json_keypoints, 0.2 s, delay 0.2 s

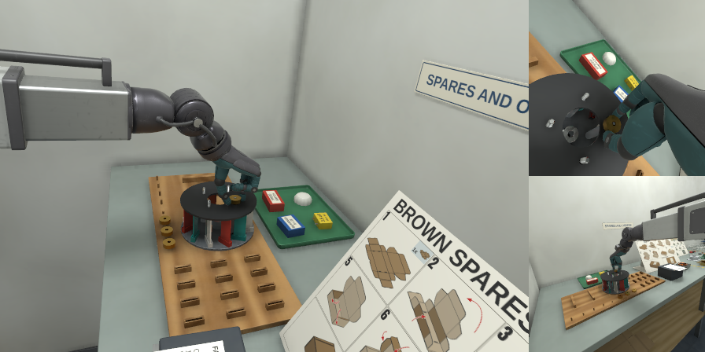R 750 -18 958, -1 0 -100, 100 5 -1, 6, tips 15 30 122, 15 66 123, 6 36 85, -9 31 78, -18 32 69. Base. Camera 439 -605 1335, 49 76 -43, 86 -50 9
{"arm": {"points": [751.2, -18.0, 1078.0, 736.7, -18.5, 958.1, 762.9, -17.3, 957.8], "thumb": [14.6, 29.9, 122.0], "index": [15.3, 66.4, 122.8], "middle": [6.0, 35.8, 85.2], "ring": [-8.5, 31.3, 77.6], "little": [-17.9, 32.0, 69.5]}, "base": [0.0, 0.0, 0.000]}

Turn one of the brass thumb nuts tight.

{"arm": {"points": [751.5, -17.6, 1078.5, 744.5, -9.8, 958.6, 757.3, -25.1, 958.5], "thumb": [16.9, 45.0, 117.5], "index": [17.3, 51.3, 119.8], "middle": [6.7, 32.7, 78.4], "ring": [-8.4, 29.7, 71.1], "little": [-15.6, 30.6, 62.3]}}
